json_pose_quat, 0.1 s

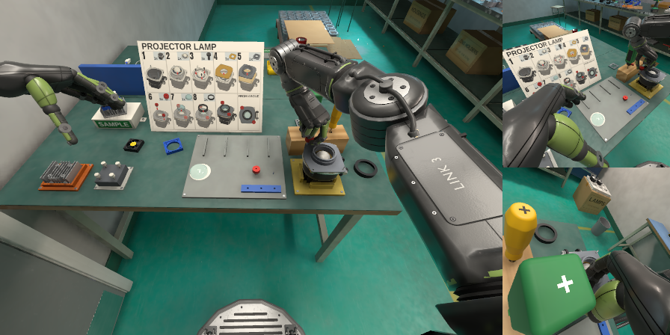R 563 -175 121, -1 -1 -100, -72 -69 1, 18, tips 15 31 124, 24 64 126, 6 63 125, -10 42 56, -22 42 51. L 440 293 287, -21 -54 -82, -93 36 1, 96, tips 15 12 123, 21 -106 124, 4 -106 125, -13 -107 122, -28 -104 102. Base. Head -1 51. Camera 100 1 554, 63 -1 -78, -2 -100 0
{"right": {"position": [0.563, -0.175, 0.121], "rotation": [0.005, 0.919, -0.393, -0.002], "gripper": 0.018, "thumb": [0.015, 0.031, 0.124], "index": [0.024, 0.064, 0.126], "middle": [0.006, 0.063, 0.125], "ring": [-0.010, 0.042, 0.056], "little": [-0.022, 0.042, 0.051]}, "left": {"position": [0.440, 0.293, 0.287], "rotation": [0.251, 0.540, -0.786, 0.168], "gripper": 0.096, "thumb": [0.015, 0.012, 0.123], "index": [0.021, -0.106, 0.124], "middle": [0.004, -0.106, 0.125], "ring": [-0.013, -0.107, 0.122], "little": [-0.028, -0.104, 0.102]}, "base": [0.000, 0.000, 0.000], "head": [-0.015, 0.887]}

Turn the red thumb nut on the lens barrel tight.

{"right": {"position": [0.565, -0.174, 0.121], "rotation": [0.005, 0.907, -0.422, -0.001], "gripper": 0.003, "thumb": [0.016, 0.040, 0.122], "index": [0.023, 0.059, 0.124], "middle": [0.006, 0.058, 0.123], "ring": [-0.010, 0.043, 0.056]}}
